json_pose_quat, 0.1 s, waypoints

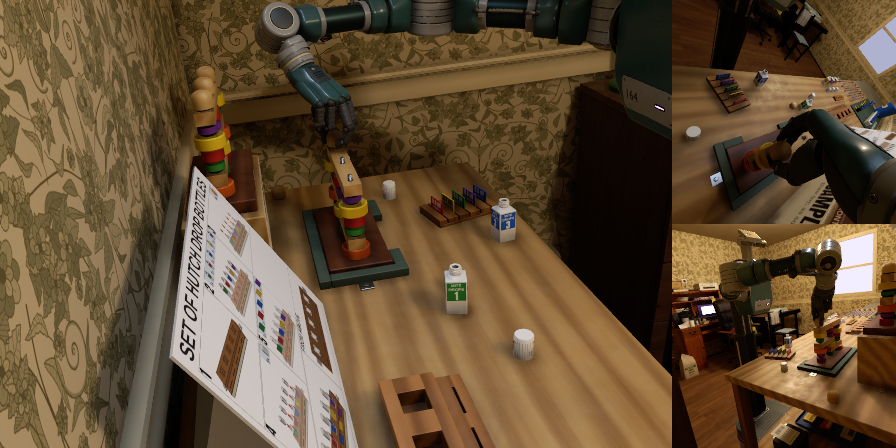R 588 -188 180, 1 1 -100, -63 78 0, 24, tips 14 27 124, 24 67 125, 6 66 124, -10 41 60, -21 40 55. Base. Camera 712 920 572, -9 -89 -45, -98 15 -10
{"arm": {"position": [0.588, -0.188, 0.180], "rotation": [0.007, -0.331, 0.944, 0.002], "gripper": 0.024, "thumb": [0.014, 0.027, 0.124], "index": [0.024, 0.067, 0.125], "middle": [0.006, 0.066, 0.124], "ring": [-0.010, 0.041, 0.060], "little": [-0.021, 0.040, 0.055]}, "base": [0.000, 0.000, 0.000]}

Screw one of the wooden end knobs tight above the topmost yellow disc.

{"arm": {"position": [0.587, -0.188, 0.180], "rotation": [0.012, -0.136, 0.991, 0.002], "gripper": 0.010, "thumb": [0.016, 0.045, 0.119], "index": [0.023, 0.059, 0.122], "middle": [0.006, 0.059, 0.122], "ring": [-0.010, 0.042, 0.057], "little": [-0.021, 0.040, 0.053]}, "base": [-0.001, -0.001, 0.000]}
